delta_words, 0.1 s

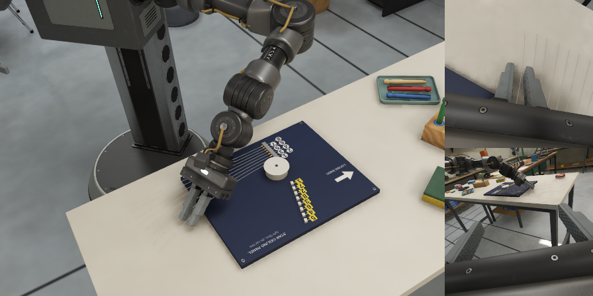R -654 620 937, 89 7 -46, -46 -1 -89, 110. L -145 773 594, -51 66 -56, -74 0 67, 15. Camera 1573, -7 69 72, 100 9 0

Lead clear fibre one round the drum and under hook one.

R right 0 L right 0 close 1
